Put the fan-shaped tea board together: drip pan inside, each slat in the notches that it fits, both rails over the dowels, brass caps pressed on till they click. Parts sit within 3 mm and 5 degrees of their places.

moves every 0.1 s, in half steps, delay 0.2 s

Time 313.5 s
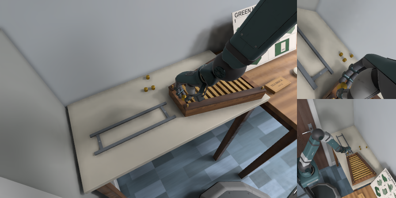C551 R528625349499600500440500580009t515533624i524558625m506556624e571492301

hold
hold
R500502500
R500512500
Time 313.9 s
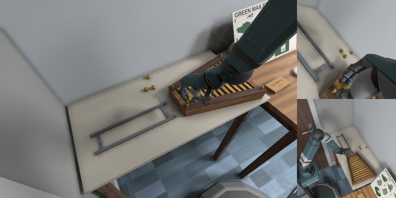C551 R531626348500600500440500580009t515533624i524558625m506556624e571492301

R499520498
R497522500
R498518501
R500514500
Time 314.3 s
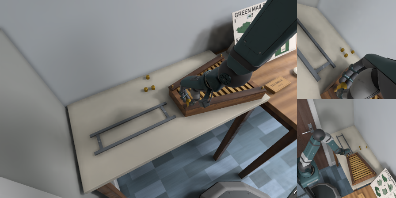C551 R531630348500600500440500580009t515533624i524558625m506556624e569494303

R500512500
R502514499
R502514499
R500508500
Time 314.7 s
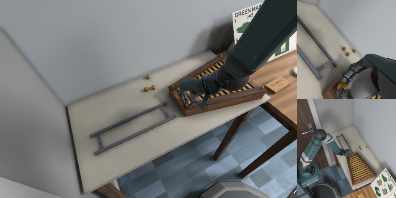C551 R531633348500600500440500580009t515533624i524558625m506556624e568497305

hold
hold
Rt500509497i499494498m500497499
Rt500503499i500498499m500499499
Rt500499500i500501500m500501500
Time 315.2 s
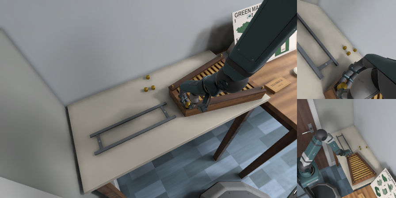C551 R531634348500600500440500580009t515533624i524558625m506556624e567497306

Rt500497500i500503500m500503500
Rm500503500
Ri500502500
R500498500i500502500m500503500
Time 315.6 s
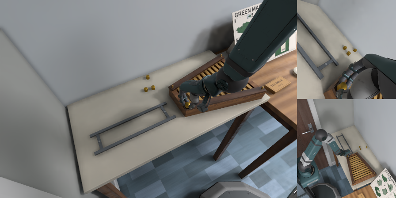C551 R531634348500600500440500580014t515531624i524560625m506559625e567497306

R500488500t500501500i500502500
R500478500m500503500
R498474504
R496480508
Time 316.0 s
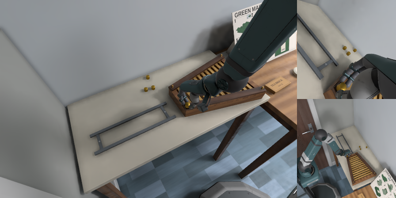C551 R531633348500600500440500580017t515530624i524562625m506561625e568497305

R490488517
R488498521
R491506519
R495512511
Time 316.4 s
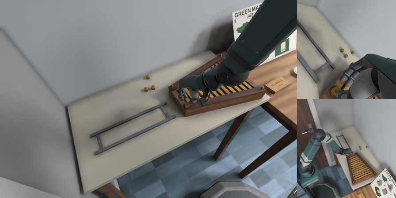C551 R529629350500600500440500580017t515531624i524563625m506563625e569495303

R498518504t500499500
R500524500
R500530500m501500501
R500536500t501501501
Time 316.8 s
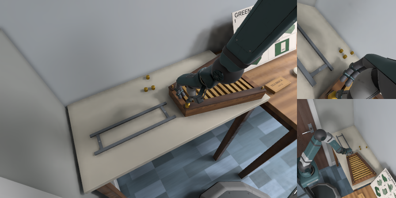C551 R528630352500600500440500580018t515530624i524563625m506563625e568496305

hold
R501536502
Rt502500502
Rt503501502
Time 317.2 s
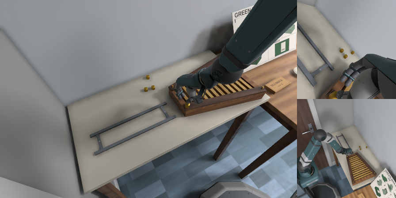C551 R528630352501600499440501580018t514530623i524563625m507563626e568497305

R501534502t503497502i500504500m500503500
R501524502504500502500
R503512500t503496501
R503502500t504496501
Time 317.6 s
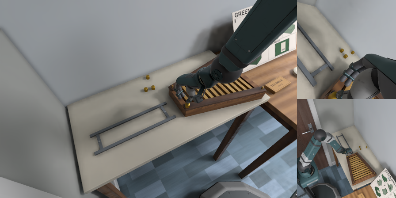C551 R528630352501600499440502580019t514530624i524564625m507564626e568496305

R502490499
R497480502t503496500
R487476509t499499499
R472482522500498500500t498501499
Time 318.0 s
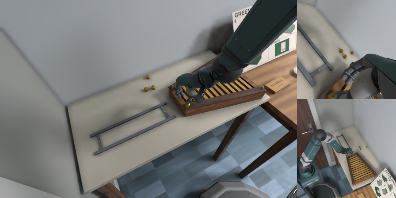C551 R528629352500600500440500580026t517526625i524567625m507566626e569495303

R457492536500496500500
R440498547
R429500555500496500500t499501500
R421500561500496500500
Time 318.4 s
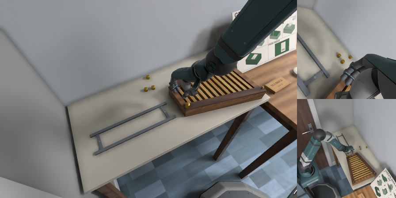C551 R523626357500600500439500579026t516526625i524567625m507566626e568495304

R419500562501496502500
R424500559501496502500
R432500553503496500500
R442502546503496500500
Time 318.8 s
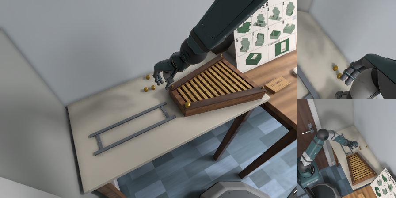C551 R507626369500600500437500577025t515527624i524567625m507566626e562503308

R451508537
R464524528500498500500
R473538521
R480548517
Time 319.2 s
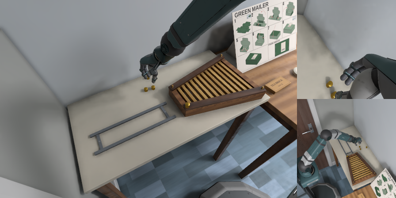C551 R494626379500600500435500576025t515527624i524567625m507566626e556511313

R484548512
R490538507501500502500
R493526505
R498512504
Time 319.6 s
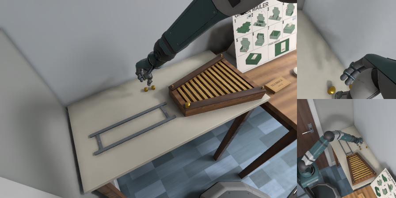C551 R489636383501600500434501575025t515527624i524567625m507566626e552521317

hold
hold
hold
R500510500
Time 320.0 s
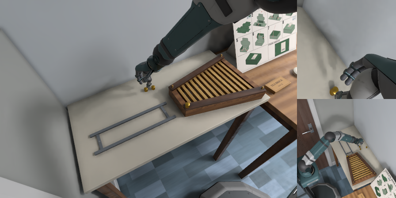C551 R488639384500600500434500575025t515527624i524567625m507566626e551524318

R500522500
R501526502
R501522502
R501522502
R500520500
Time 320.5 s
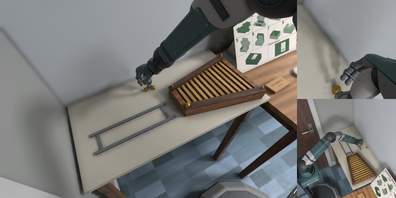C551 R488642384500600500434500575025t515527624i524567625m507566626e551526318

R500518500
R500516500
R500510500
hold
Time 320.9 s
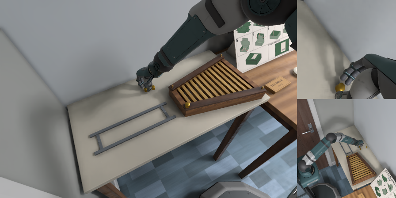C551 R488647384500600500434500575025t515527624i524567625m507566626e550530319

hold
hold
Rt500505500i500495500m500494500
hold
Rt500505500i500495500m500494500
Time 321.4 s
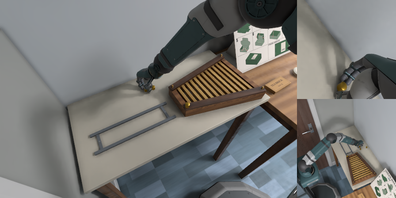C551 R488648384500600500434500575023t515528625i524566625m507565626e550531320

Rt500505500i500495500m500494500
Rt500505500i500495500m500494500
Rt500500499i500495500m500499499
Rt500504499i499499500m499498499
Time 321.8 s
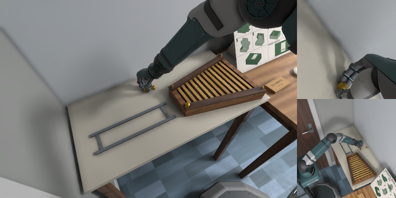C551 R488648384500600500434500575012t515533625i524560625m507559626e550531320

Rt501510497i499498499m499496498
Rt501514496i499496498m499493497
Rt501510497i499496498m500495498
Rm500495498
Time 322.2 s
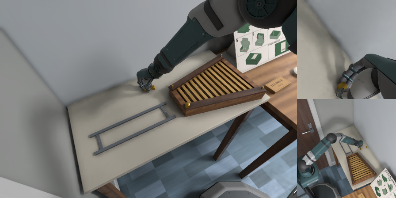C551 R488648384500600500434500575010t515534624i524559626m506558626e550530320

hold
hold
R500490500
R500480500
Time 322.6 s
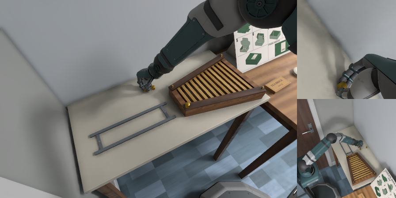C551 R488648384500600500434500575009t516534624i524559625m506558626e550531320

R500468500
R500458500
R500442500
R500428500
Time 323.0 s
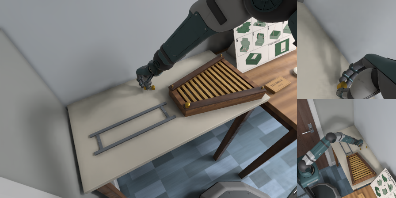C551 R488643384500600500434500575009t516534624i524559625m506558626e550528319

R504428499
R512438496500502500500
R530458491498504501500t499508498i499495499
R550476487498506501500
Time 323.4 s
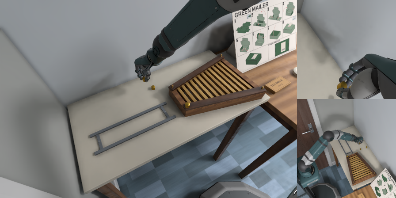C551 R489629384500600500434500575009t516534624i524559625m506558626e553519316

R569490480498508501500
R580496478498510501500
R580500478499510498500
R571502479499508498500
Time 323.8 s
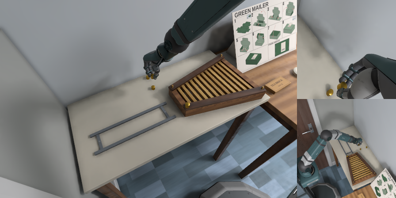C551 R500625380499600500438499579009t515534624i524559625m506557626e559510313

R562506483499506498500
R551508486499504498500
R539508489500502497500
R525508494
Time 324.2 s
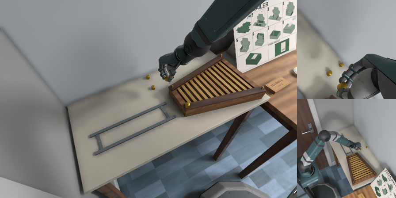C551 R515625376499600500443500582009t514534624i524559625m506557626e565503311

R513506498
hold
hold
hold
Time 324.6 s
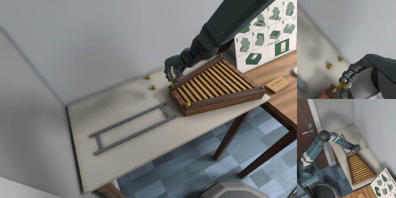C551 R519627375500600500443500582009t514534624i524559625m506557626e567502311

R500510500
R497520500
R497522500
R497518500501502502500
R500514500
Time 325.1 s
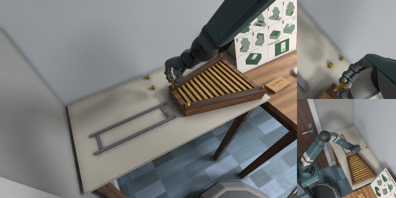C551 R519629375501600500443500582009t514534624i524559625m506557626e566503312

R500512500500500500500
R500512500t501509497
R500514500
hold
